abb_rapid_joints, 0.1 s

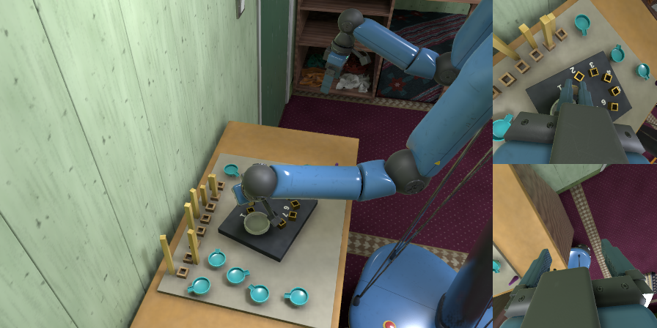R joints -2 10 103 0 -103 2, 523 -200 153, 17 0 -98, 0 -100 0, 94. L joints 31 15 81 35 -89 -68, 547 345 105, 37 -44 -82, -66 -75 11, 12. Torso joints 830. Camera 175 1003 935, 36 -63 -69, -88 -47 -3
T_ROB_R: MoveAbsJ [-2.1,9.8,103.3,-0.2,-103.0,1.8], vmax, fine, tool0;
T_ROB_R: g_MoveTo 94.0;
T_ROB_L: MoveAbsJ [30.7,14.7,80.9,34.8,-89.4,-68.4], vmax, fine, tool0;
T_ROB_L: g_MoveTo 12.4;
Set_torso [830.1];

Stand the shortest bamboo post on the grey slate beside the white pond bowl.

T_ROB_L: MoveAbsJ [30.7,15.3,80.1,35.3,-91.0,-70.2], vmax, fine, tool0;
T_ROB_L: g_MoveTo 0.0;
